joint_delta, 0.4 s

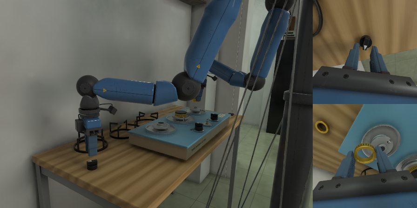R joints 1 5 108 7 -109 -57, 472 -200 150, 7 11 -99, -85 53 0, 50. L joints 47 14 82 0 -96 29, 382 542 67, 0 0 -100, -97 24 0, 28. Torso joints 775. Base. Camera -281 885 394, 69 -69 -22, -70 -71 2

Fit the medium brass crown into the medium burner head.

R313495520510480469490 L500500499500500500500 B500500500
